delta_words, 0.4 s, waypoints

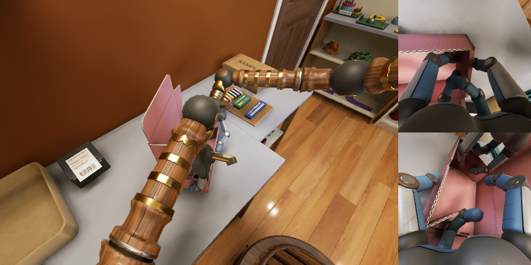R -9 564 426, -39 45 -80, -90 0 43, 188, tips 0 -82 178, 72 0 179, -5 126 169, 26 0 113. L -41 566 264, -15 98 -11, 57 -1 -82, 33, tips 0 23 183, 34 1 181, 2 -29 183, 26 0 113. Base. Camera 623, -1 77 64, 100 1 0

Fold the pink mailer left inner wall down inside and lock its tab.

R near 1 tipaway 0 close 15t500523498i500500500m501483509r500500500 L left 1 up 2 tipaway 0 close 15t500494498i500500500m497507497r500500500 B500500500
